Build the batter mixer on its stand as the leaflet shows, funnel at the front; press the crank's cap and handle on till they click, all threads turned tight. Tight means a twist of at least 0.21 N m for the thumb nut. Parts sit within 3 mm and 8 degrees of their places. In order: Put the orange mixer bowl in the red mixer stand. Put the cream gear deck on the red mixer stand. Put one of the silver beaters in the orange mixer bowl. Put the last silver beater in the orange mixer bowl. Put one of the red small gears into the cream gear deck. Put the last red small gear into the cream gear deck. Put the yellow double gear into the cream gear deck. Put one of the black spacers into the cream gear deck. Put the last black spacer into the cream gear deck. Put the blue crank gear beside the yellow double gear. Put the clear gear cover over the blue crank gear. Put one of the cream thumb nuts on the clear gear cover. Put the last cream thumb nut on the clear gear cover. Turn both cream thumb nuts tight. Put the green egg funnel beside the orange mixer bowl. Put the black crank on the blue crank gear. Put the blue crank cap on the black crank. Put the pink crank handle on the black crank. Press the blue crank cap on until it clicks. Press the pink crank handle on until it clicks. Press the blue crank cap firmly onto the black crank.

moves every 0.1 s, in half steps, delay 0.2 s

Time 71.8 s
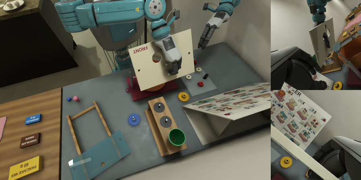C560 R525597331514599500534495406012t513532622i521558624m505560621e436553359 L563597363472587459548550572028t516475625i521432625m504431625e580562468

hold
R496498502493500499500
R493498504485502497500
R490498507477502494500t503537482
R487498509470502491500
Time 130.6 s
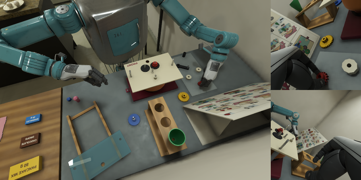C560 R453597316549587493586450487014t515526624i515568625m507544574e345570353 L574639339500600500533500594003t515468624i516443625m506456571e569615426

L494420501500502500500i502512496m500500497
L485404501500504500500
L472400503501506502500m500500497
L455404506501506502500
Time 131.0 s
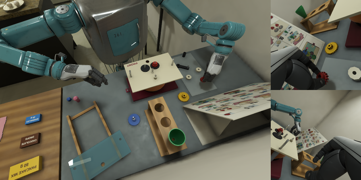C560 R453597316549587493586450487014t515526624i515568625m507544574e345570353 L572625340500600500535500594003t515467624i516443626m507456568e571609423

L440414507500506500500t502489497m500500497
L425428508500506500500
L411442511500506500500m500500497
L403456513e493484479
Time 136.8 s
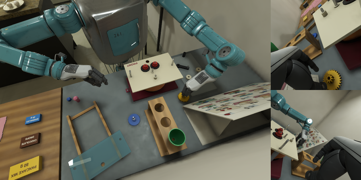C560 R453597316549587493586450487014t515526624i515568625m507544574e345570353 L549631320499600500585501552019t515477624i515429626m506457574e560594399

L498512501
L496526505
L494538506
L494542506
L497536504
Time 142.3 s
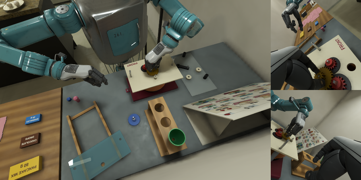C560 R453597316549587493586450487014t515526624i515568625m507544574e345570353 L506611343498600500585501552006t515469624i516441625m506455562e562600404

Lt501494498i501506498
L500502500t500499500i500501500
L500500500t500501500i500499500
L500496500t500501500i500498500
L500478500t500502500i500498500
L506462506498496501500t500503500i499497500
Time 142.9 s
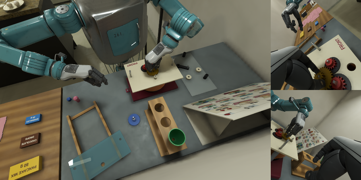C560 R453597316549587493586450487014t515526624i515568625m507544574e345570353 L506611343498600500585501552008t515471624i516440626m506455562e562600404

L532466531500490500500t500506500i499492500m500501504
L563482555500482500500t501504500
L580500571500480500500i500495500m500501508
L582512574500480500500m500500505
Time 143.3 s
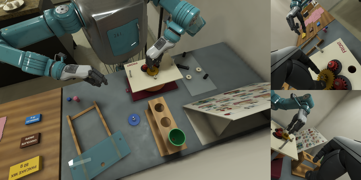C560 R453597316549587493586450487014t515526624i515568625m507544574e344570353 L513604349498600499581502558016t515476624i515432626m506456565e567598408

L580518575502482499500m500500503
L580522575502482499500m500500502
L582524574502482499500m500500502
L582524574502482499500m500500502
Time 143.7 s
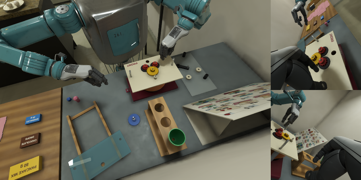C560 R453597316549587493586450487014t515526624i515568625m507544574e344570353 L528607363498600499574502568017t515476624i515430626m507457570e578602430

L580524573502482499500m500500502
L580526573502482499500m500500502
L579532572502482499500
L577538568502482499500
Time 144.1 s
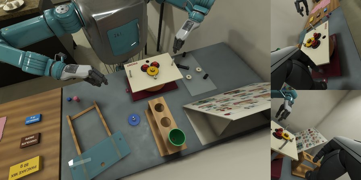C560 R453597316549587493586450487014t515526624i515568625m507544574e345570353 L545612378499600499564501577017t515476624i515430626m507457573e583601457

L566550560502482499500
L552556547501482497500e487424600
L531552529501486497500
L514540513502492499500
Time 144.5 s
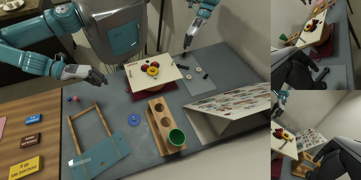C560 R453597316549587493586450487014t515526624i515568625m507544574e345570353 L560621392499600500553501585017t515476624i515430626m507457574e581589482

L505524504500496500500
L503508501500498500500
hold
hold
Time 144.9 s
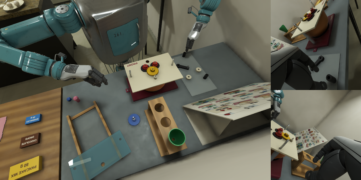C560 R453597316549587493586450487014t515526624i515568625m507544574e344570353 L563628395500600500548500588017t515476624i515430626m507457574e580584486

hold
L496512502
L492526502
L489538501
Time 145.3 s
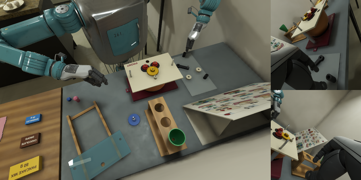C560 R453597316549587493586450487014t515526624i515568625m507544574e345570353 L563628395500600500548500588017t515476624i515430626m507457574e580584486

L491542500
L494536501
L498526501
L500514500
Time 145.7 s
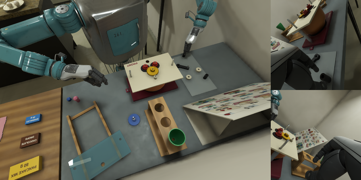C560 R453597316549587493586450487014t515526624i515568625m507544574e345570353 L561636395500600500548500588017t515476624i515430626m507457574e579587486

hold
hold
hold
Lt499495500i500507500
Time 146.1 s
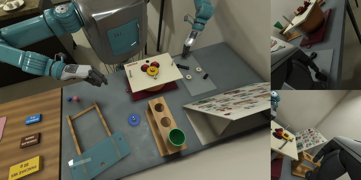C560 R453597316549587493586450487014t515526624i515568625m507544574e345570353 L561639395500600500548500588017t515476624i515430626m507457574e579588486

L499500498
Lt500495500i501507500
Lt500496500i501507500
Lt500496500i500507500
Lt500496500i500507500
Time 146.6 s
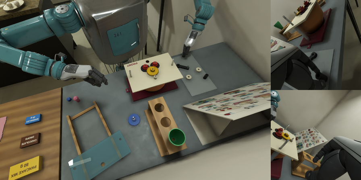C560 R453597316549587493586450487014t515526624i515568625m507544574e345570353 L561639395500600500548500588008t515470624i516439626m507457574e579589486

Lt501498499i501505498
Lt501494498i502508497m500500499
Lt501489497i502511496m500500497
Lt501488497
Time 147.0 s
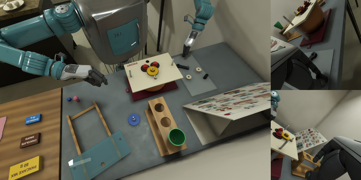C560 R453597316549587493586450487014t515526624i515568625m507544574e344570353 L561639395500600500548500588006t515470624i516442626m507457574e579589486

L500490500t501488497m500500497
L500470500i502511496m500500497
L496444497t502489497m500500497
L489420492m500500497
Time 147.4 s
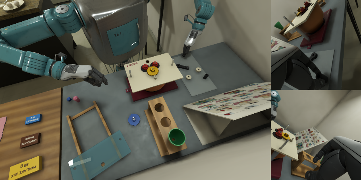C560 R453597316549587493586450487014t515526624i515568625m507544574e345570353 L561635395500600500548500588005t514469624i516442626m507457569e579587486

L475410482
L456412469m500500497
L440424455
L426438446m500500497
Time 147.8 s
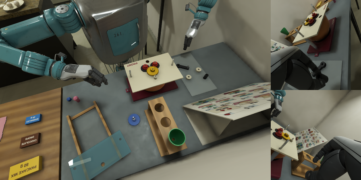C560 R453597316549587493586450487014t515526624i515568625m507544574e345570353 L556618391500600500548500588005t515469624i517443626m507457566e582591478

L419450441
L415460438
L414468437m500499499
L413470438
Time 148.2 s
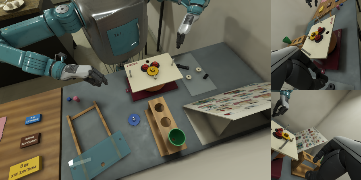C560 R453597316549587493586450487014t515526624i515568625m507544574e345570353 L539607379500600500548500588005t515469624i517443626m507457564e583598451

L413470438499500503500
L413472438
L413472438
L413472438
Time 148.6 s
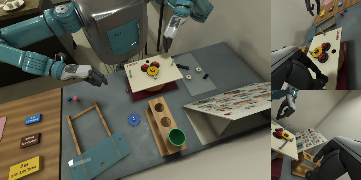C560 R453597316549587493586450487014t515526624i515568625m507544574e345570353 L521601366500600501548500588005t515469624i517443626m507456563e577597424

L413472438
L414472439
L414472439e439458424
L413474438t503489497m500499500e446440436
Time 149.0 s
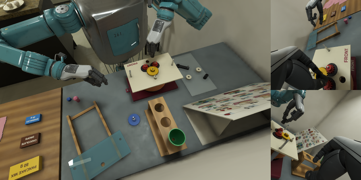C560 R453597316549587493586450487014t515526624i515568625m507544574e345570353 L502595353500600501548500588005t515469624i517443626m507456563e565590403

L417482438e447444447
L424492443
L442506458
L470520477
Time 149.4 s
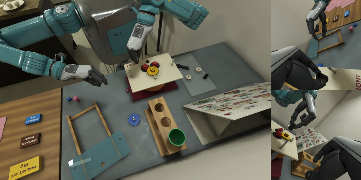C560 R453597316549587493586450487014t515526624i515568625m507544574e345570353 L485592340500600501548499588006t516469624i517442626m507455563e552579390

L491522491
hold
L500504500
hold
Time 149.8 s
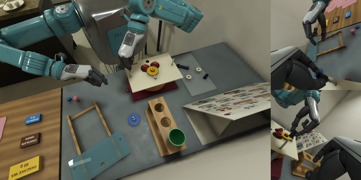C560 R453597316549587493586450487014t515526624i515568625m507544574e345570353 L481595337500600500548500588006t516469624i517442626m507455563e549581388

hold
hold
L499506498501500497500
L498514496502500495500
L497518499
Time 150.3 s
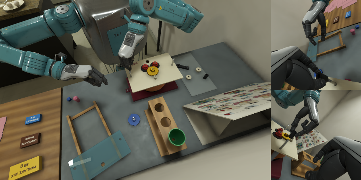C560 R453597316549587493586450487014t515526624i515568625m507544574e345570353 L480596337501600500548499588006t516469624i517442626m507455563e549581388

L498518501
L500524500
L500532500
L500542500
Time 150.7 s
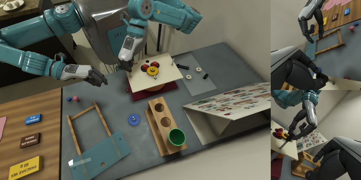C560 R453597316549587493586450487014t515526624i515568625m507544574e345570353 L480601337502600501548499588006t516469624i517442626m507455563e549583389

L500544500
L500536500
L500524500
L500512500
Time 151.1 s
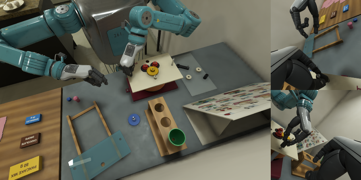C560 R453597316549587493586450487014t515526624i515568625m507544574e345570353 L480608337502600501548499588006t516469624i517442626m507455563e550588390

hold
hold
hold
L500502500t501494499i500505499
Lt499500500i500501500
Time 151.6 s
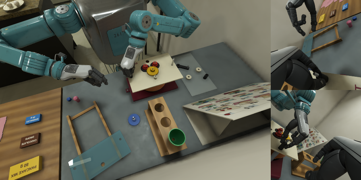C560 R453597316549587493586450487014t515526624i515568625m507544574e345570353 L480610337502600501548499588006t516469624i517442626m507455563e550589390

Lt500501500i500499500
L500496500t500502500i500499500
L500480500t501502500i500498500
L502460499t500503500i500498500
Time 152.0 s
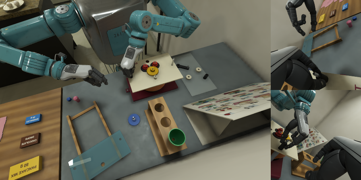C560 R453597316549587493586450487014t515526624i515568625m507544574e345570353 L480610337502600501548499588008t515471625i516440626m507455563e550589390

L514438501500498500500t500507500i500490499m500502503
L531426504500496500500t500505500i499491499m500501504
L561442508500494500500t500501500m500501507
L588470512500492500500i499498500m500501507
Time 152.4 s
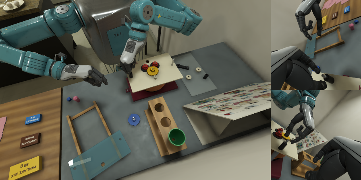C560 R453597316549587493586450487014t515526624i515568625m507544574e344570353 L483598337502600501547499588017t516477625i516433625m507456565e551583390

L605494515500492500500m499500506
L608506515500492500500m499500504
L605514515500494500500
L603518515500494500500m500500501
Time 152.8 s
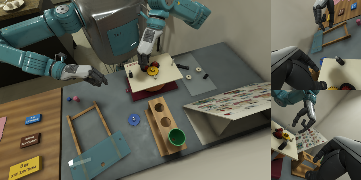C560 R453597316549587493586450487014t515526624i515568625m507544574e345570353 L504595340501600500541499591017t516475625i515430625m506457573e563584399

L605520515500494500500
L605520515500494500500
L604520513502494499500e541508564
L602520514502494499500e535504563
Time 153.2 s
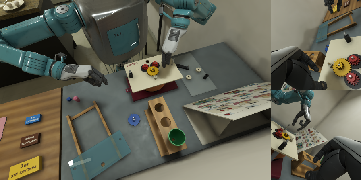C560 R453597316549587493586450487014t515526624i515568625m507544574e344570353 L526599343501600500538500593017t516475625i515430625m506457574e574588413

L605518515500494500500
L605518515500494500500
L605520515500494500500
L602522514500494500500
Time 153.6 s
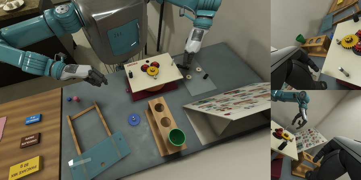C560 R453597316549587493586450487014t515526624i515568625m507544574e344570353 L548603346501600500534499594017t516475625i515430625m506457574e581589426

L602526514500494500500
L601534515500492500500
L593548514500492500500
L581562512500492500500
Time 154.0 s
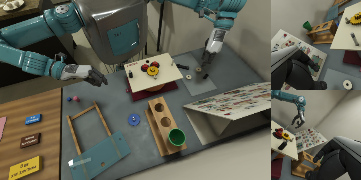C560 R453597316549587493586450487014t515526624i515568625m507544574e344570353 L570608349500600500529500596017t516475625i515430625m506457574e583591435

L561572508499494498500
L540574506499494498500
L520560503
L507540501500498500500
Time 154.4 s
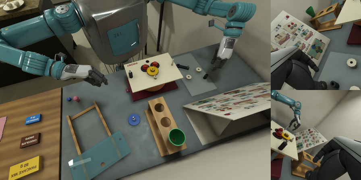C560 R453597316549587493586450487014t515526624i515568625m507544574e345570353 L583623351500600500525500597017t516475625i515430625m506457574e583596441

L502520499500498500500
hold
hold
hold
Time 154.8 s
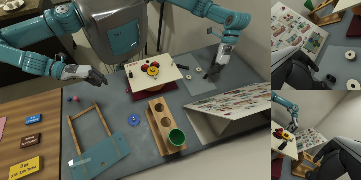C560 R453597316549587493586450487014t515526624i515568625m507544574e345570353 L584628351500600500523500597017t516475625i515430625m506457574e583598442

L496512500
L493524499
L490538498
L492542498
L496538500
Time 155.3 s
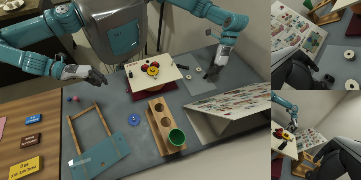C560 R453597316549587493586450487014t515526624i515568625m507544574e345570353 L583632351500600500523500597017t516475625i515430625m506457574e582600443

L498524501
L500512500
L500504500
hold
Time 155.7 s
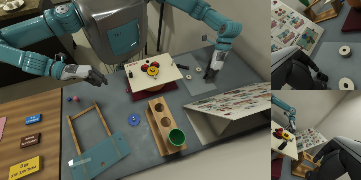C560 R453597316549587493586450487014t515526624i515568625m507544574e345570353 L583638351500600500523500597017t516475625i515430625m506457574e581602443

L500500500
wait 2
Lt500496500i500503500
L499500498t500494500i500505500
Li500505500
Lt499495500i500505500
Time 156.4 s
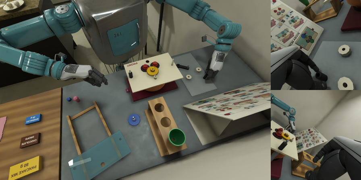C560 R453597316549587493586450487014t515526624i515568625m507544574e345570353 L583639351500600500523500597014t516473625i515432626m506457574e581602443

Lt499496500i500505500
Lt499495500i500506500
Lt500499500i500502500
Lt501495498i501505498
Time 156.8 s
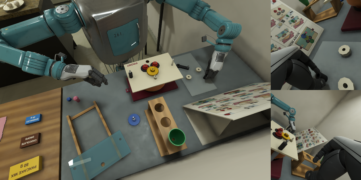C560 R453597316549587493586450487014t515526624i515568625m507544574e345570353 L582639351500600500523500597006t515468625i515437626m506457574e581602443

Lt501491497i501508497m500500497
Lt501489496i501510496
L500496500m500500497
L500480500i502510497m500500497
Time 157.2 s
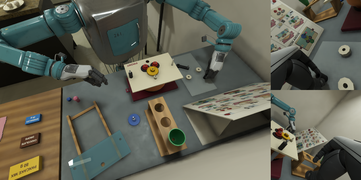C560 R453597316549587493586450487014t515526624i515568625m507544574e345570353 L582639351500600500523500597004t515467624i516439625m506456572e581602443

L496460500t500492498i501508498m500500497
L478440501t500495499i501505499m500500497e510474497
L457426500t500496499i500504499m500500497
L437422501
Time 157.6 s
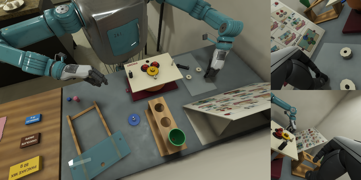C560 R453597316549587493586450487014t515526624i515568625m507544574e345570353 L581631351500600500523500597004t515467624i516439625m506456568e582599443

L427424503t501494499i501506499
L420428504t501493498i501507498m500499499
L418430503t501492498i501508498m500499498
L415432502t500491497i501509497m500499498
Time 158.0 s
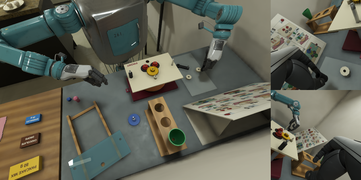C560 R453597316549587493586450487014t515526624i515568625m507544574e345570353 L568617351500600500523500597005t515467624i516439626m506456566e583594439

L415432502t501490497i502510497m500500498
L415434502m500500498
L415436502
L417446501
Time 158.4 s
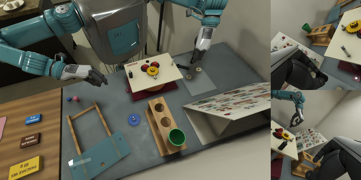C560 R453597316549587493586450487014t515526624i515568625m507544574e345570353 L550602352500600500523500597004t515466624i516439625m506455564e582589430

L424462502
L451490501
L479512502
L494516501t501492498i501508498
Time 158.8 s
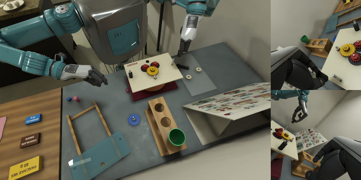C560 R453597316549587493586450487014t515526624i515568625m507544574e345570353 L534592352500600500523500597004t515466624i516439625m506455563e579585420

Lt500495499i500505499
Lt500496499i500504499m500500502
hold
Lt501496499m500501503
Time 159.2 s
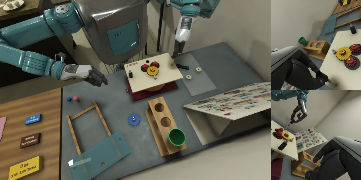C560 R453597316549587493586450487014t515526624i515568625m507544574e345570353 L532595352500600500523500597005t515467624i516439626m506455563e579586420

hold
L500502500
L501506502498500501500
L503510505495500503500
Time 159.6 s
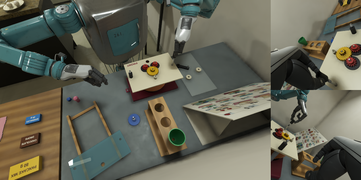C560 R453597316549587493586450487014t515526624i515568625m507544574e345570353 L532595352500600500523500597004t516467624i515438626m506456566e579586421

L503510505492500502500
L500510504494500501500
L499512503
L500516500
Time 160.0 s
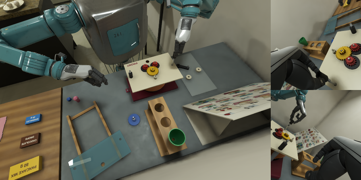C560 R453597316549587493586450487014t515526624i515568625m507544574e345570353 L532597353499600496523504597004t516467624i515439626m506456566e580589424

L500526500
L500534500
L500540500
L500542500
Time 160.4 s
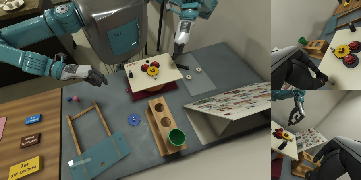C560 R453597316549587493586450487014t515526624i515568625m507544574e345570353 L532601353499600496523505597004t516467624i515439626m506456566e580592426

L500536500
L500524500
L500512500
hold
